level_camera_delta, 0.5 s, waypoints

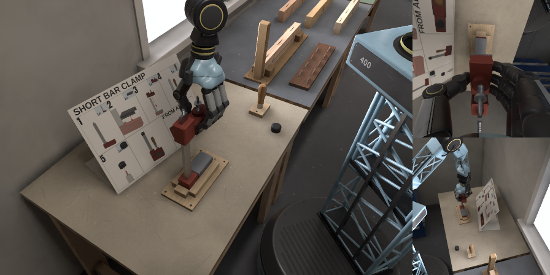R -25 579 664, -8 98 -17, 85 -2 -53, 36, tips 0 -32 175, 30 27 177, 0 27 178, -30 27 178. Camera 837, 0 71 71, 100 0 0

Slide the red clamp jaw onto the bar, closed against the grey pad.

R499605500500500501485t500529489i500484495m500484495r500483494
